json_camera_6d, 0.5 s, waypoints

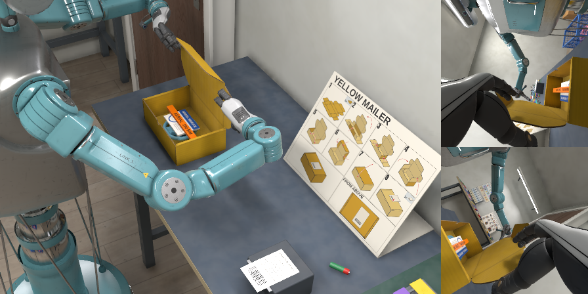R 23 -90 1650, -12 -2 99, -54 -84 -8, 82, tips 15 -2 125, 21 95 125, 4 95 125. L -136 -311 1888, 61 79 2, 19 -17 97, 82, tips 16 2 124, 21 -96 126, 4 -95 125. Base. Camera 1214, 0 -75 -66
{"right": {"position": [0.023, -0.090, 1.650], "rotation": [-0.831, 0.549, -0.088, -0.543, -0.836, -0.081], "gripper": 0.082, "thumb": [0.015, -0.002, 0.125], "index": [0.021, 0.095, 0.125], "middle": [0.004, 0.095, 0.125]}, "left": {"position": [-0.136, -0.311, 1.888], "rotation": [-0.765, 0.590, 0.259, 0.194, -0.172, 0.966], "gripper": 0.082, "thumb": [0.016, 0.002, 0.124], "index": [0.021, -0.096, 0.126], "middle": [0.004, -0.095, 0.125]}, "base": [0.000, 0.000, 0.000]}

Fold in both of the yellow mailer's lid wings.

{"right": {"position": [0.035, -0.105, 1.654], "rotation": [-0.572, 0.820, 0.007, -0.815, -0.568, -0.117], "gripper": 0.082, "thumb": [0.015, -0.002, 0.125], "index": [0.021, 0.096, 0.125], "middle": [0.004, 0.095, 0.125]}, "left": {"position": [-0.136, -0.311, 1.888], "rotation": [-0.763, 0.589, 0.267, 0.198, -0.180, 0.963], "gripper": 0.082, "thumb": [0.016, 0.002, 0.124], "index": [0.021, -0.095, 0.125], "middle": [0.004, -0.095, 0.125]}, "base": [0.000, 0.000, 0.000]}
